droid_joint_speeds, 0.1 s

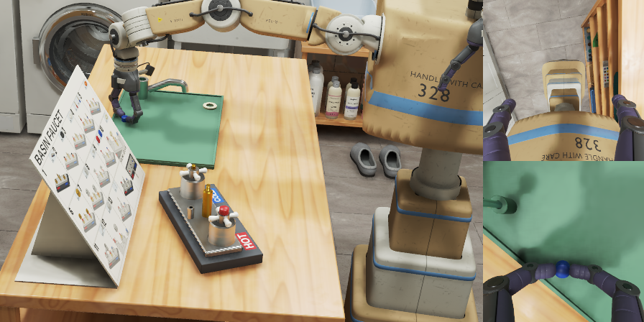R joints 23 100 -86 34 -49 55 -3, 10 -810 871, 0 0 -100, 64 76 0, 14, tips 0 -16 129, 0 14 130. L joints 165 -12 -120 81 -41 77 -70, 284 -8 1186, 0 0 -100, 0 -100 0, 126, tips 0 75 146, 0 -74 147. Torso joints 465. Base. Camera 1830 -333 1810, -87 -8 -48, -13 99 8

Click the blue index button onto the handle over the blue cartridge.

[-0.22, 0.37, 0.54, 0.53, -0.27, -0.27, -0.02, 1.00, 0.000, -0.029, 0.018, 0.000, 0.040, 0.021, 0.00, 0.01, 0.00, 0.01, 0.00, 0.00, 0.00, 0.00, 0.000, 0.000, 0.000, 0.000, 0.000, 0.000, 0.000, 0.000, 0.000, 0.00]
